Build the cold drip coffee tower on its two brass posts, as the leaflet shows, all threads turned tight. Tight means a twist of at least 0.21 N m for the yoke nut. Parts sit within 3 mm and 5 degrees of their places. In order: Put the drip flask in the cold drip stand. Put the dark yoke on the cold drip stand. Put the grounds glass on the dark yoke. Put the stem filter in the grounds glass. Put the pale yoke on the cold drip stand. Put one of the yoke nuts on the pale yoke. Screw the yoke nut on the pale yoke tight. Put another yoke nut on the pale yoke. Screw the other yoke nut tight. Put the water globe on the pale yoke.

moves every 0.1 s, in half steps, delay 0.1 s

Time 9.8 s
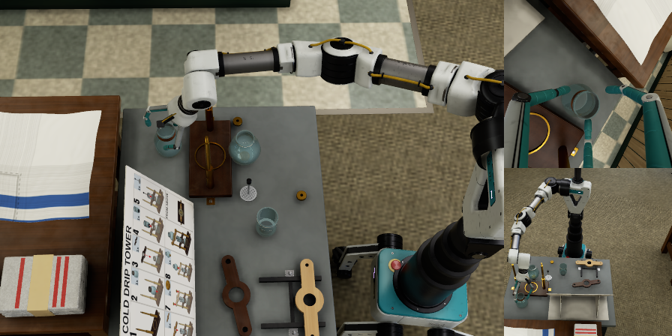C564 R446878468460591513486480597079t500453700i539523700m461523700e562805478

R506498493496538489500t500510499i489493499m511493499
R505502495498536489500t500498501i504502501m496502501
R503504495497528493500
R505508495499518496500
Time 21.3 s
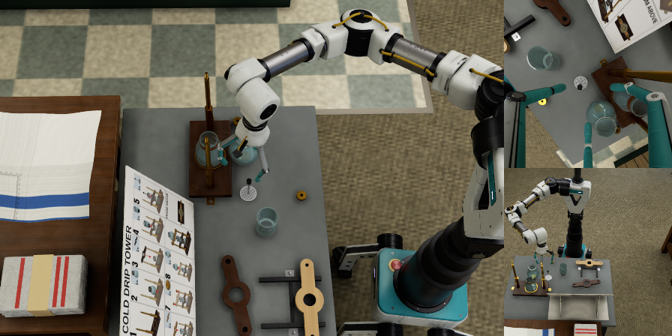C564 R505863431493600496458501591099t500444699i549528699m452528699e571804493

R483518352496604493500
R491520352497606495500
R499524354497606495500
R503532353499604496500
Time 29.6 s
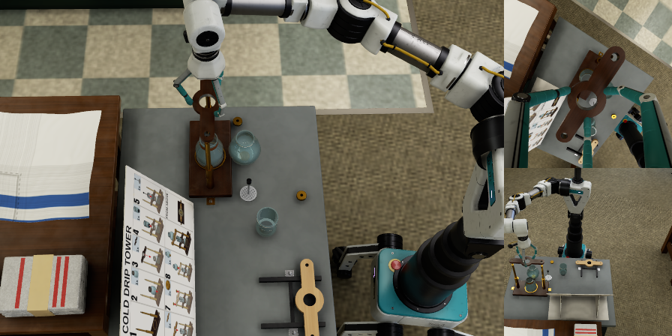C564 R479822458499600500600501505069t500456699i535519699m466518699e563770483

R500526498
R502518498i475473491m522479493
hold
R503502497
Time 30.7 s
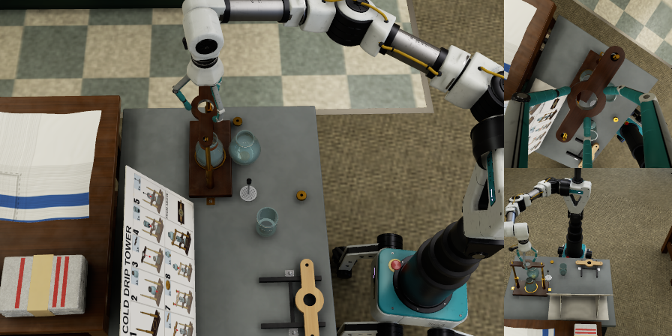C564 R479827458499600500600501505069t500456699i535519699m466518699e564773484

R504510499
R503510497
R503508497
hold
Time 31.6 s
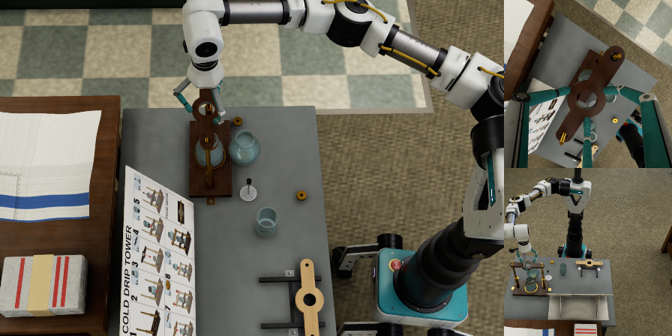C564 R479830458500600500600500506069t500455699i535518699m466517699e564774484

R502558498m519478493
R503580497
R503594497
R503602497
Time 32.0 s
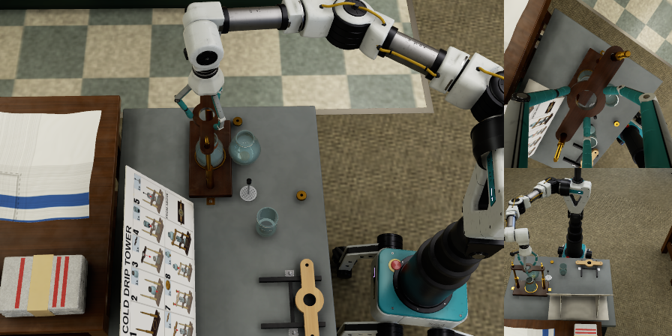C564 R479841458500600500600500506069t500455699i535518699m466517699e564780485

R502604498
R503602497
R502590498
R503572497
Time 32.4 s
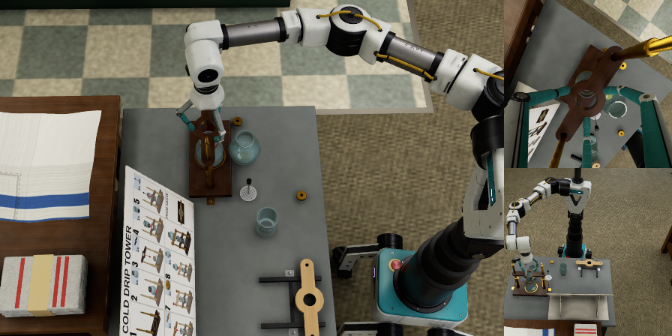C564 R479857458500600500600500506069t500455699i535518699m466517699e564787486

R502552498
R503532497
R502516498
hold
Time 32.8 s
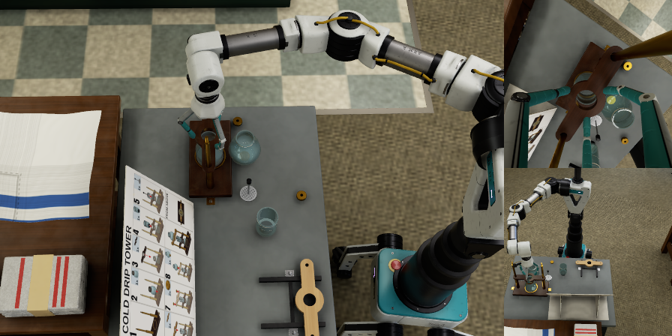C564 R479864458500600500600500506069t500455699i535518699m466517699e565791486

Ri476473491m518478493
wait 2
Rt500516498i487487497m509489498
Rt500501500i500500501m500500501
Rt500499500i501500500m499500500
Rt500499500i502500500m499500500
R503500497t500499500i502500500m498500500
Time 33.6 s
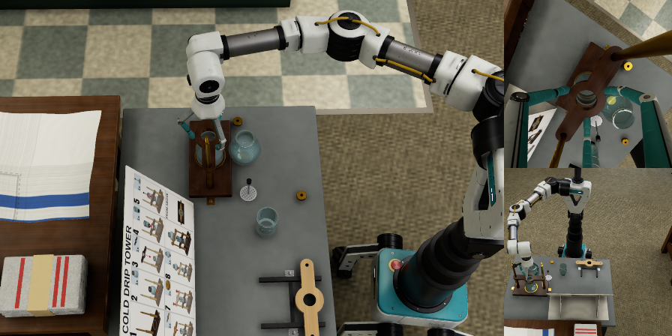C564 R479864458500600500600500506073t500453699i536520699m465518699e565791486

Rt500498500i502500500m498501500
Rt500492500i510506500m489507500
Rt500491500m490508500
Rt500496500i506505500
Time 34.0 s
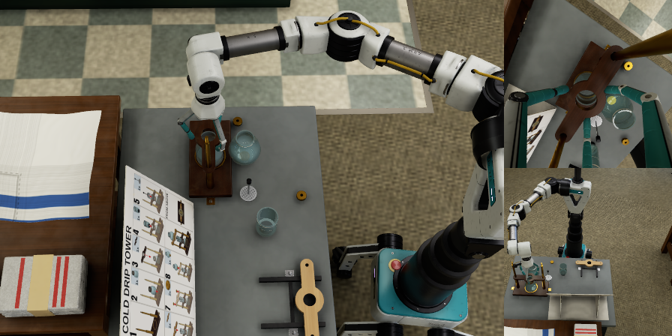C564 R479865458500600500600500506088t500446699i543524699m457523699e565791486

Rt500502500
hold
hold
hold
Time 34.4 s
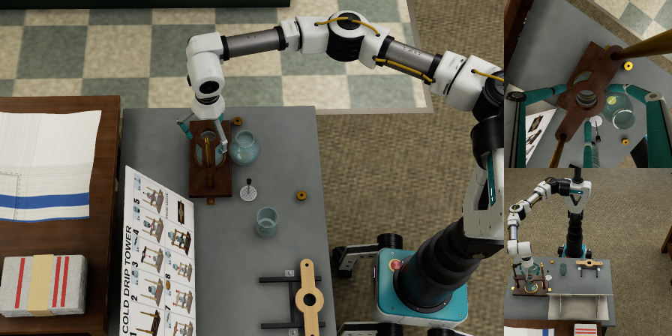C564 R479865458500600500600500506094t500446699i546526699m454526699e565791486

R507482495
R519468490t500504500i497499500m503499500
R549460472501494506500t500506500i495498500m505498500
R582464455502486511500i496497500m505497500
R611478435500478516500t500506500i492495500m508495500
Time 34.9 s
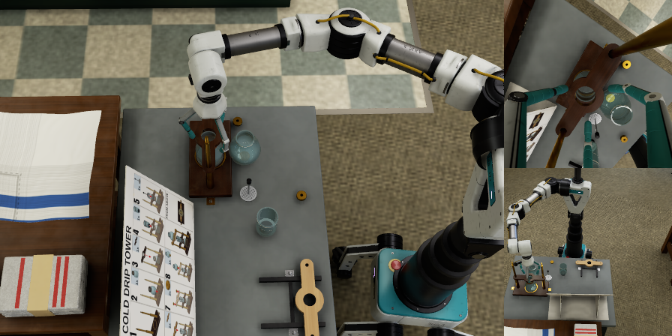C564 R483861456498600500600502507086t500451699i543525699m457525699e568790492

R625494422501472521500t500513499i485491498m515491498
R624508405500468525500t500499500i501501500m499501500
R615516393502464527500t500494501
R596518376502464527500
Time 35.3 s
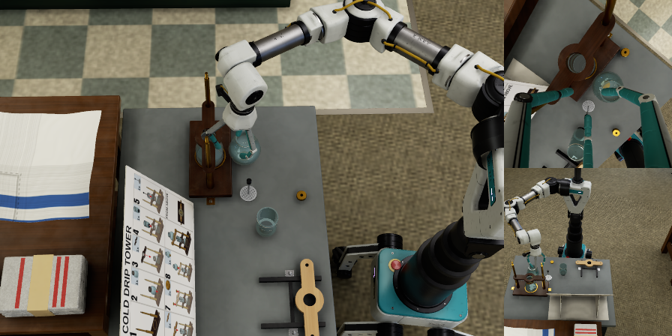C564 R500860444486599500597514522072t500456699i536521699m464521699e577791503

R579516364504462528500
R567518360506464528500e477508474
R565524359508466527500
R560530366507470524500
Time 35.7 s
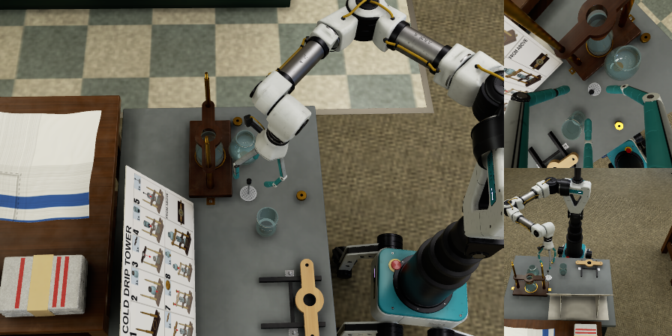C564 R511863424471596499587527541082t500452700i541524699m459524699e575793501

R553532377506474520500
R540532407505482515500
R527526434504488511500
R516518465
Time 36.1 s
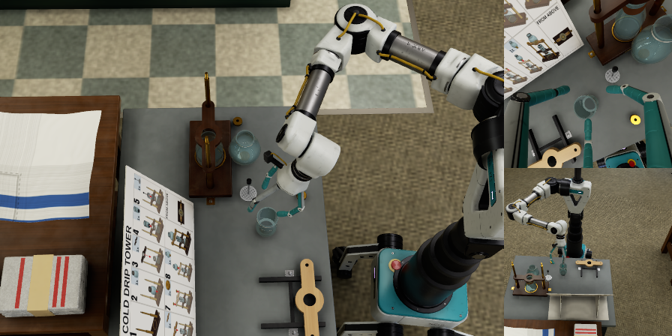C564 R518868405461592498578534553082t500452700i541524699m459524699e569796492

hold
hold
hold
hold
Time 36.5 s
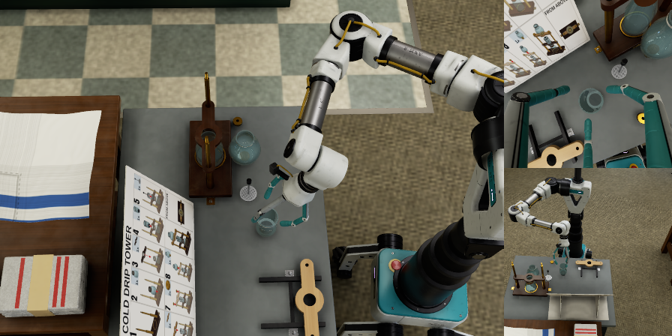C564 R520870403459591497576536554082t500452700i541524699m459524699e568797491

R503514497
R503532497
R503556497
R503570497500498500500
R503566497
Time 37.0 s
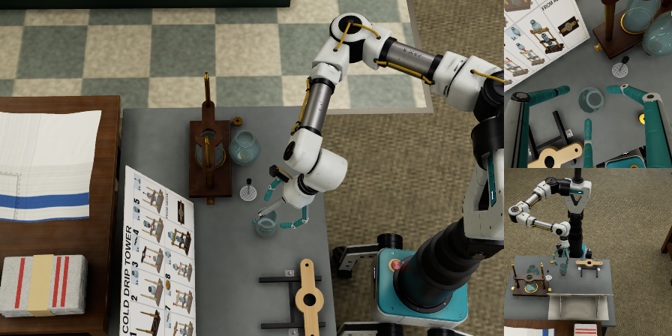C564 R520875402459591497576535554082t500452700i541524699m459524699e568800490

R503552497
R502530498500500500500
hold
R502504498
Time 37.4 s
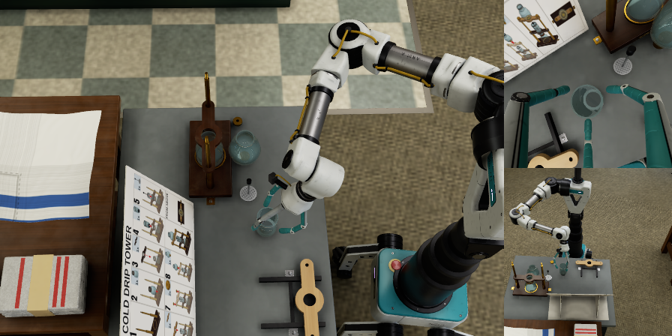C564 R520883402459591497576535555082t500452700i541524699m459524699e569804490

Rt500503500i498499500m502498500
Rt500508500i493496500m507496500
Rt500512500i490494500m510494500
Rt500512500i490494500m510494500
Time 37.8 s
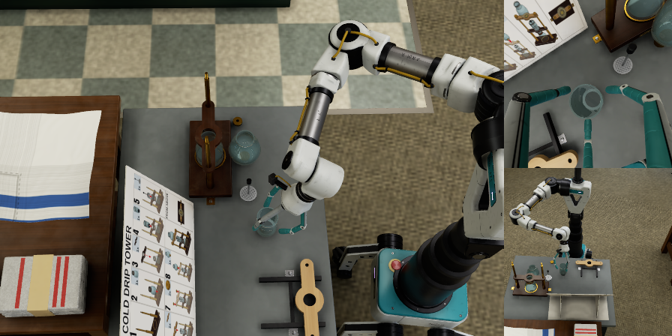C564 R520884402460591497576535555070t500459700i536521699m464521699e569804490

Rt500501500i498499500m501499500
Rt500506499i493496499m507496499
Rt500513497i484490496m516491496
Rt500521495i474485493m525486493
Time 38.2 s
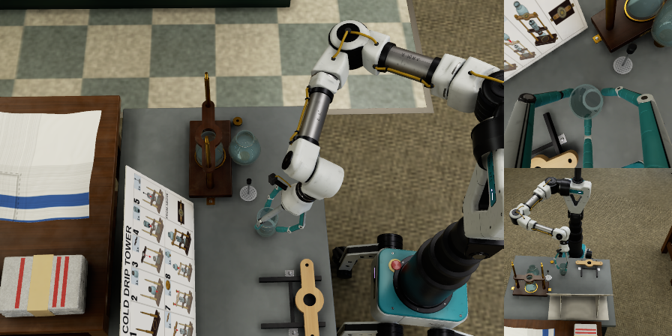C564 R520884402460591497576535555056t500466699i530518699m471517699e569804490

hold
Rm523486493
Rt500517496i475485492
hold
hold
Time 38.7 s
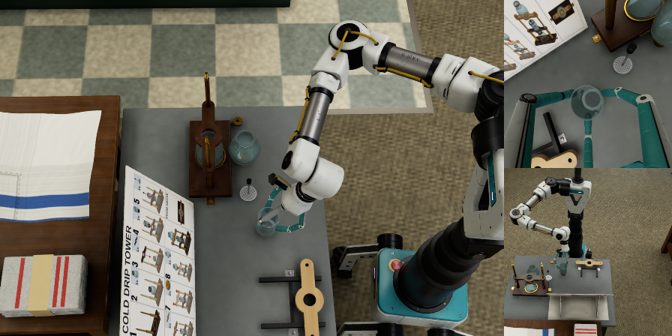C564 R520884402460592497576535555053t500468699i529517699m472516699e569804490

R497482503
R493464513e505474515
R481434530500502500500
R470410549500504500500
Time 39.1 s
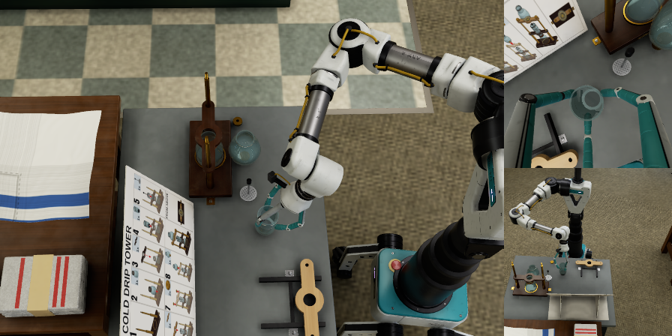C564 R519880404460591497576535555053t500468699i529517699m471516699e569801491

R460394565500506500500i476485493m524487493
R453388578500508500500
R450390583500510500500
R447392588500510500500
